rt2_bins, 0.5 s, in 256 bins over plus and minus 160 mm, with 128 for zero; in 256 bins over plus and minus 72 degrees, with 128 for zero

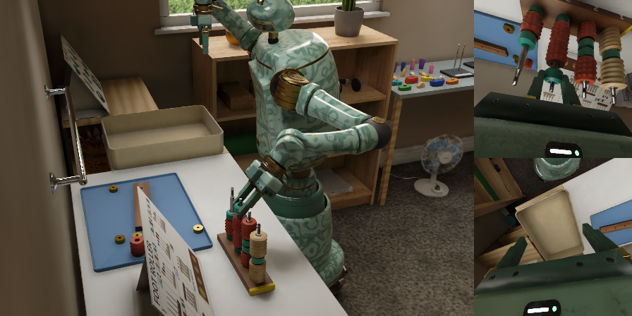R 351 -101 411, 1 0 -100, -1 100 0, 110. L 327 610 172, 65 15 -74, -22 98 0, 32. Base. Camera 522 1743 933, -14 -87 -47, -99 16 1

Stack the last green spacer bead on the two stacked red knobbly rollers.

0 128 128 128 128 128 128 0 129 128 120 128 128 128 255 128 128 128
